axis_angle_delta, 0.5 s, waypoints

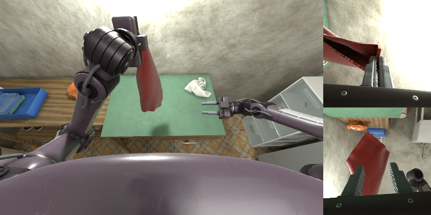R 450 -238 273, 14 96 -26, -98 11 -14, 42. L 511 71 627, 91 -11 -39, 40 4 92, 3. Base. Head 0 60. Camera 122 -2 854, 50 0 -87, 0 -100 0

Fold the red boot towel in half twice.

right position: 0.0 0.0 0.0
left position: 0.5 0.0 -0.8; rotation: -0.04 -0.98 -0.20 10.9; gripper: 0.0
head: 0.1 0.0
